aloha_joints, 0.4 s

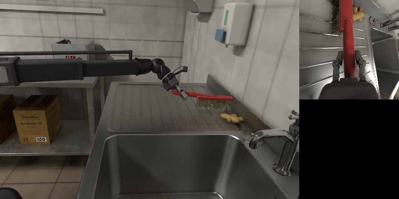R joints 32 217 217 -47 -61 17, 843 -638 63, 8 -80 -59, -62 -50 61, 29. Torso joints 574. Camera 70 -1071 420, 71 58 -40, 65 -76 4
[0.554, 0.217, 0.217, -0.828, -1.063, 0.302, 0.41, 0.574]

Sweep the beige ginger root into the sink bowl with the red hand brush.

[0.573, 0.228, 0.228, -0.847, -1.118, 0.348, 0.00, 0.574]
